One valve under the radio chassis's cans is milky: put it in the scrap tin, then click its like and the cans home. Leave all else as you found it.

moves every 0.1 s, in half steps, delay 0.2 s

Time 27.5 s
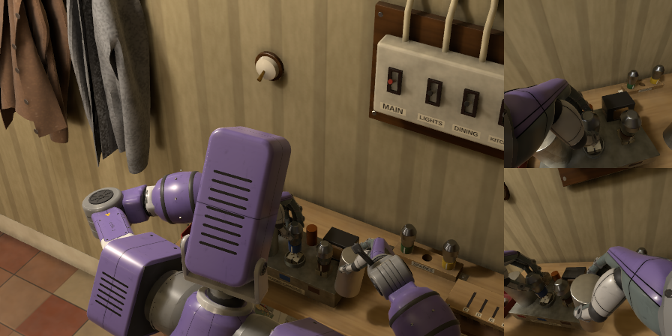C539 R542835581443571542559500581050t515514624i521577625m504579625r487575621e586824475 L511842613540590480456500410032t515475624i521428625m504428625r487434622e405814601

L500504496504504498500
L500504496504504498500
L498504496504504500500
L500506500
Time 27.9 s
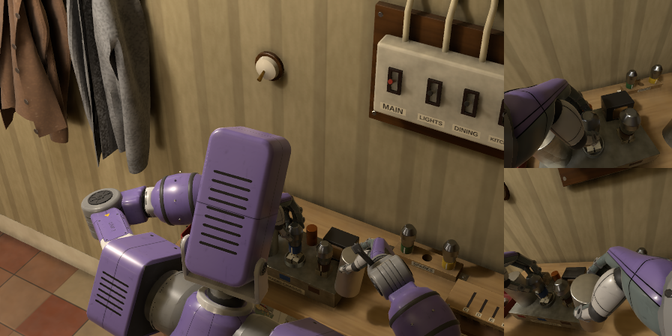C539 R542835581443571542559500581050t515514624i521577625m504579625r487575621e586824475 L511843613540590481454502411032t515475624i521428625m504428625r487434622e405814600

L501506502502502499500
hold
L497502499
L496502495
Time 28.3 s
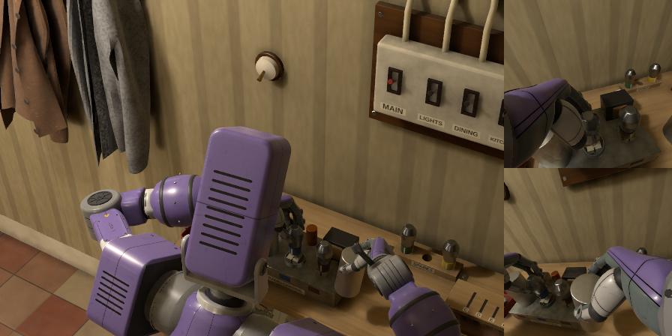C539 R542835581443571542559500581050t515514624i521577625m504579625r487575621e586824475 L511844613540590482452504412032t515475624i521428625m504428625r487434622e404814600

L497502495
L503502496
L504500500t502472490i500520495
L504502505
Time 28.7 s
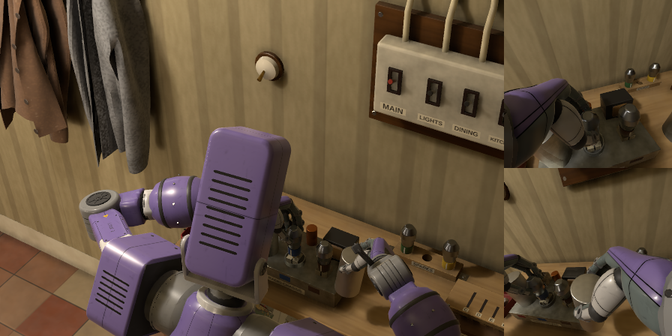C539 R542835581443571542559500581050t515514624i521577625m504579625r487575621e586824475 L511844612540590482452503412032t515475624i521428625m504428625r487434622e404814600

L500502504
Rt501535491i498479495m501488498r502496500 L498504501
L498504501
L500504500
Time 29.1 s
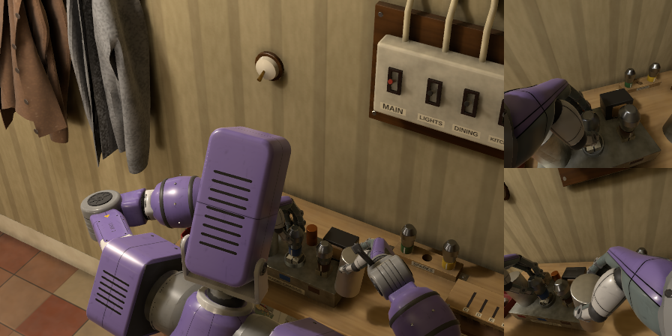C539 R542835581443571542559500581050t515514624i521577625m504579625r487575622e586824475 L511845613540590482452503412032t515475624i522428626m504428625r487434622e404815600

L500504500
hold
hold
L500508500t503467487i499522493m500512496
L500514500t504463485i499525492m500513496
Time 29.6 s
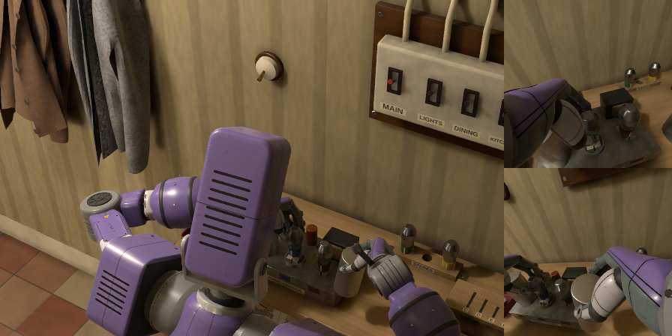C539 R542835581443571542559500581050t515514624i520577625m504579626r488575622e586824475 L511845613540590482452503412032t515475624i522428626m504428625r487434622e404815600

L500520500t504463484m500514496
L500524500
L502526499t503463484
L500532500
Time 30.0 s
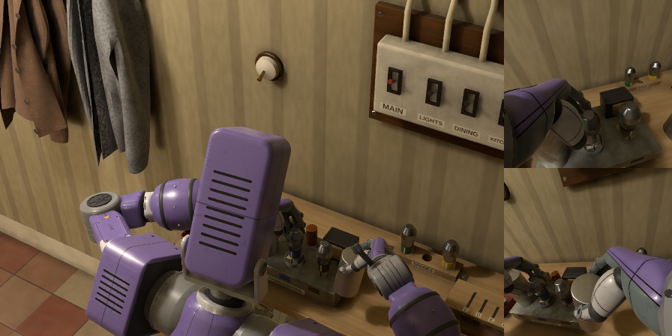C539 R542835581443571542559500581050t515514624i520577625m504579626r488575622e586824475 L511847613541590482452504412031t516474624i523428626m503428625r487434622e404816599

L500532500
Lt502463484m501512496
L500516500
L500506500
